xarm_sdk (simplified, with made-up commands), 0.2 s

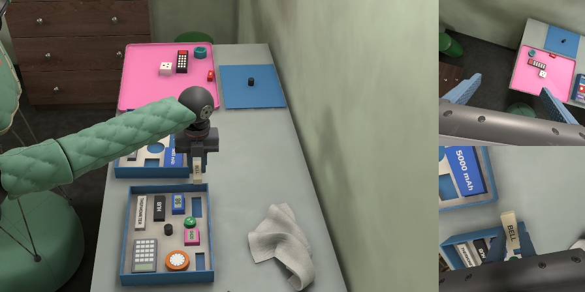R 745 -509 91, 0 0 -100, 100 -6 0, 23. L 583 384 479, 43 0 -90, 0 -100 0, 110. Base. Camera 659 -1447 966, 12 75 -65, 99 -14 2
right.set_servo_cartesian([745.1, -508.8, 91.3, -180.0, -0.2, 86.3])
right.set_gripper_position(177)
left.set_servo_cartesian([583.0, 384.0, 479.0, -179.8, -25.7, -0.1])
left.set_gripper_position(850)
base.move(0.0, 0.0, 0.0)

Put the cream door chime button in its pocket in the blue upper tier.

right.set_servo_cartesian([738.5, -555.2, 88.4, -180.0, -0.3, 86.1])
right.set_gripper_position(2)
left.set_servo_cartesian([583.4, 383.3, 478.9, -179.8, -25.6, -0.1])
